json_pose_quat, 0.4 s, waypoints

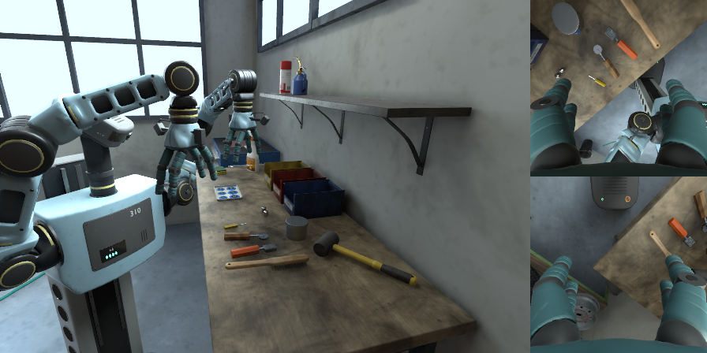R 347 32 345, 0 0 -100, 0 100 0, 112, tips 19 -66 131, 19 66 131, -19 66 131, -19 -66 131. L 300 321 345, 0 0 -100, 0 -100 0, 112, tips 19 66 131, 19 -66 131, -19 -66 131, -19 66 131. Camera 798 -401 556, -47 82 -31, 86 50 1
{"right": {"position": [0.347, 0.032, 0.345], "rotation": [0.001, 0.000, -1.000, 0.000], "gripper": 0.112, "thumb": [0.019, -0.066, 0.131], "index": [0.019, 0.066, 0.131], "middle": [-0.019, 0.066, 0.131], "ring": [-0.019, -0.066, 0.131]}, "left": {"position": [0.300, 0.321, 0.345], "rotation": [0.001, 1.000, 0.000, -0.001], "gripper": 0.112, "thumb": [0.019, 0.066, 0.131], "index": [0.019, -0.066, 0.131], "middle": [-0.019, -0.066, 0.131], "ring": [-0.019, 0.066, 0.131]}}

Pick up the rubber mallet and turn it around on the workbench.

{"right": {"position": [0.348, 0.033, 0.335]}, "left": {"position": [0.300, 0.321, 0.335], "rotation": [0.000, 1.000, 0.000, 0.000]}}
